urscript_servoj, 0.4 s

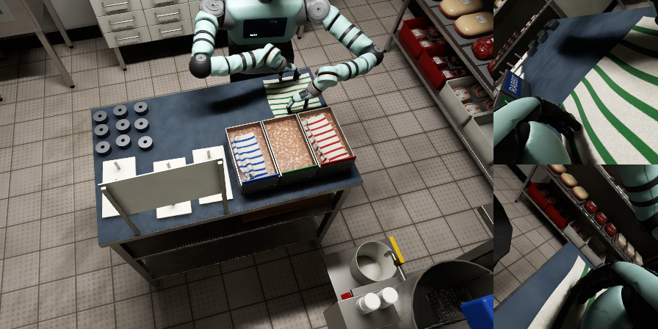R joints 102 35 -79 124 94 -55 29, 311 93 865, -1 0 -100, -17 99 0, 53, tips 13 7 105, 18 73 105, 3 72 106. L joints 65 60 -42 115 113 -79 3, 477 112 862, 0 0 -100, -17 99 0, 53, tips 12 -7 104, 18 -72 105, 3 -72 105. Torso joints 149. Base. Camera 1436 -189 2075, -50 4 -87, 8 100 0
servoj([1.7741, 0.6162, -1.3865, 2.1687, 1.6415, -0.9633, 0.5061]) # right
rq_move(87) # right
set_thumb([0.013, 0.007, 0.105]) # right
set_index([0.018, 0.073, 0.105]) # right
set_middle([0.003, 0.072, 0.106]) # right
servoj([1.1310, 1.0542, -0.7304, 2.0060, 1.9745, -1.3831, 0.0569]) # left
rq_move(87) # left
set_thumb([0.012, -0.007, 0.104]) # left
set_index([0.018, -0.072, 0.105]) # left
set_middle([0.003, -0.072, 0.105]) # left
set_torso([0.149])
set_base([0.000, 0.000, 0.0000])

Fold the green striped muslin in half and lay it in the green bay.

servoj([1.7700, 0.6160, -1.3884, 2.1648, 1.6407, -0.9618, 0.5003]) # right
rq_move(86) # right
servoj([1.1243, 1.0482, -0.7343, 1.9986, 1.9663, -1.3805, 0.0492]) # left
rq_move(83) # left
set_index([0.018, -0.073, 0.105]) # left
set_middle([0.003, -0.073, 0.105]) # left
